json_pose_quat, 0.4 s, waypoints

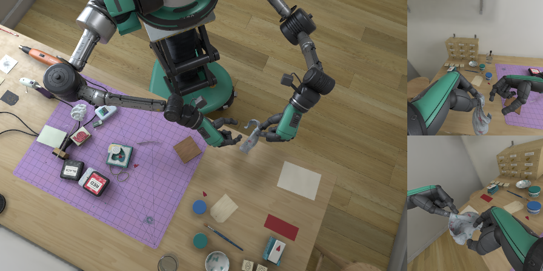R 568 -7 205, 1 87 -50, 98 -11 -17, 19, tips 15 23 124, 15 70 125, 7 44 74, -10 40 66, -21 39 60. L 614 46 249, -25 -54 -80, -91 42 1, 0, tips 15 -37 126, 17 -49 125, 6 -45 63, -10 -43 56, -22 -42 51. Camera 761 -202 1046, -25 10 -96, 39 92 0
{"right": {"position": [0.568, -0.007, 0.205], "rotation": [0.384, -0.675, -0.543, -0.319], "gripper": 0.019, "thumb": [0.015, 0.023, 0.124], "index": [0.015, 0.070, 0.125], "middle": [0.007, 0.044, 0.074], "ring": [-0.010, 0.040, 0.066], "little": [-0.021, 0.039, 0.060]}, "left": {"position": [0.614, 0.046, 0.249], "rotation": [0.265, 0.511, -0.801, 0.166], "gripper": 0.000, "thumb": [0.015, -0.037, 0.126], "index": [0.017, -0.049, 0.125], "middle": [0.006, -0.045, 0.063], "ring": [-0.010, -0.043, 0.056], "little": [-0.022, -0.042, 0.051]}}

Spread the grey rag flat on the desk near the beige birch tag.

{"right": {"position": [0.566, 0.025, 0.187], "index": [0.015, 0.071, 0.125], "middle": [0.007, 0.044, 0.075]}, "left": {"thumb": [0.016, -0.055, 0.120], "index": [0.020, -0.034, 0.119], "ring": [-0.011, -0.042, 0.056], "little": [-0.021, -0.041, 0.051]}}
